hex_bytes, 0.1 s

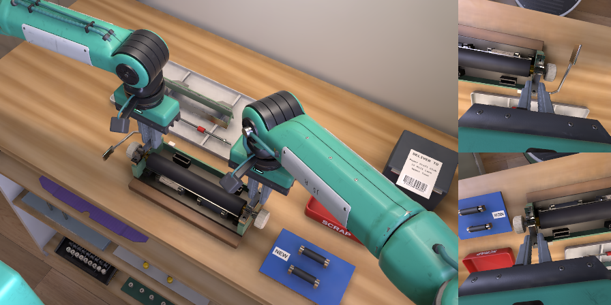R 90 726 434, 0 100 0, -86 0 51, 12. L -115 728 554, 0 100 0, -86 0 50, 12. Base. Camera 812, 4 81 59, 100 -5 0

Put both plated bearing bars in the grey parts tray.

8007FE776800800800FF78007FF784800800800FFF800800800
